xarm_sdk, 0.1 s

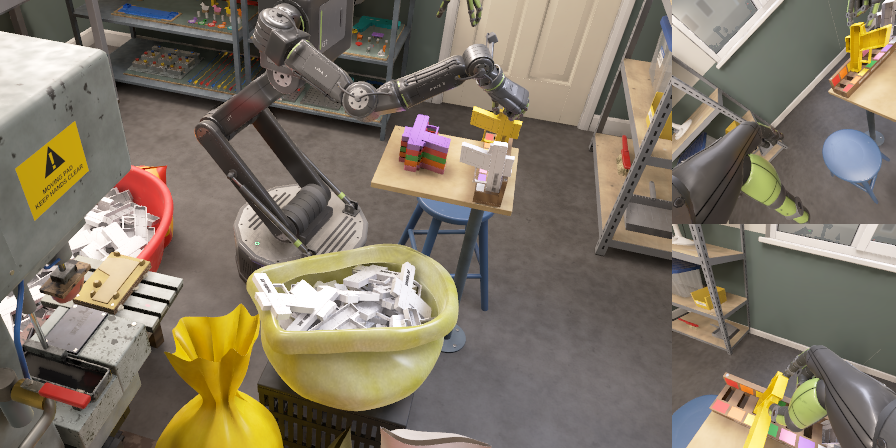R 657 -37 195, -11 43 -90, 98 22 -2, 24, tips 15 20 124, 14 74 125, 6 45 62, -10 43 56, -22 42 51. L 366 340 261, 0 0 -100, -100 0 0, 96, tips 15 12 123, 21 -106 124, 4 -106 125, -13 -107 122, -28 -104 102. Base. Camera 899 -1493 975, -34 68 -65, 88 48 4
right.set_servo_cartesian([657.4, -37.3, 195.2, -178.8, -26.2, 102.0])
right.set_gripper_position(216)
right.move_thumb(14.6, 20.1, 124.4)
right.move_index(14.3, 73.6, 125.3)
right.move_middle(6.5, 45.4, 62.4)
right.move_ring(-10.1, 42.6, 56.0)
right.move_little(-21.8, 41.6, 51.3)
left.set_servo_cartesian([365.9, 340.3, 260.9, 179.9, -0.1, -90.0])
left.set_gripper_position(850)
left.move_thumb(15.1, 12.0, 123.1)
left.move_index(21.1, -105.7, 124.2)
left.move_middle(4.0, -106.2, 125.3)
left.move_ring(-12.5, -106.9, 121.5)
left.move_little(-28.1, -104.4, 102.2)
base.move(0.0, 0.0, 0.0)

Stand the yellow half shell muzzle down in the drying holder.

right.set_servo_cartesian([657.8, -39.2, 193.4, -178.8, -26.2, 102.0])
right.set_gripper_position(81)
right.move_thumb(16.4, 45.3, 118.2)
right.move_index(17.7, 48.8, 118.5)
right.move_middle(6.5, 44.6, 63.0)
right.move_ring(-10.6, 42.1, 56.3)
right.move_little(-21.1, 40.7, 52.1)
left.set_servo_cartesian([365.8, 340.3, 260.9, 179.9, 0.0, -90.0])
base.move(-0.1, 0.2, 0.0)
